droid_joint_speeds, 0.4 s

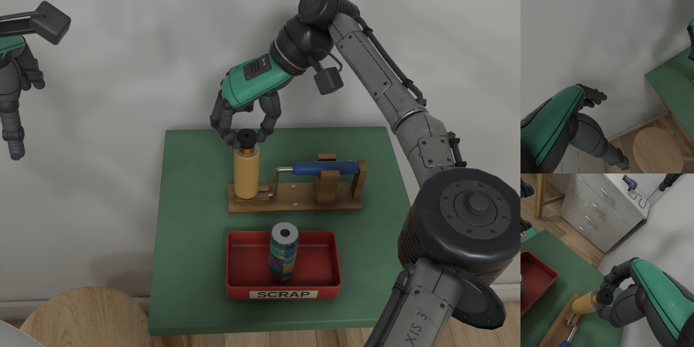R joints 110 48 -95 62 130 -85 -76, 593 -263 158, 0 -1 -100, 0 100 -1, 22, tips 15 28 124, 23 65 125, 6 66 124, -9 40 63, -21 39 56. L joints 118 25 -76 99 73 -97 71, 522 7 294, 0 0 -100, -100 0 0, 96, tips 15 12 123, 21 -106 124, 4 -106 125, -13 -107 122, -28 -104 102. Torso joints 184. Base. Camera 47 -195 708, 65 -11 -75, -13 -99 3

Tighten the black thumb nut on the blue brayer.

[0.35, 0.55, -0.36, 1.10, -0.92, 1.10, 2.37, 0.92, 0.002, 0.007, 0.000, 0.000, -0.003, -0.001, 0.001, -0.004, 0.002, 0.000, 0.001, -0.007, -0.002, 0.001, -0.005, 0.00, 0.00, 0.00, 0.00, 0.00, 0.00, 0.00, 0.00, 0.000, 0.000, 0.000, 0.000, 0.000, 0.000, 0.000, 0.000, 0.000, 0.000, 0.000, 0.000, 0.000, 0.000, 0.000, 0.001, 0.000, 0.000, 0.000]
